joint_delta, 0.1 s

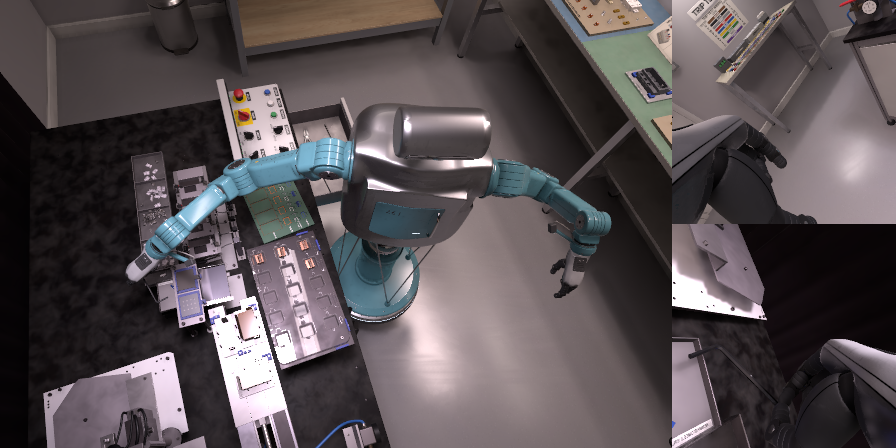R joints -4 56 36 85 27 -65 12, 370 -755 364, -7 -32 -94, 76 -63 16, 0, tips 18 39 106, 19 52 108, 7 45 63. L joints -28 36 67 139 71 -92 -2, 265 465 412, 0 0 -100, -100 -1 0, 39, tips 15 -10 124, 15 -84 125, 6 -44 74. Torso joints 309. Base. Camera 763 -221 1634, -45 1 -89, -9 99 6

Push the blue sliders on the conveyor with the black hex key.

R500495496503495505503500t499507497i503488490m500500500 L500500500500500500500501t499501500i500501500m500500500 B500500500
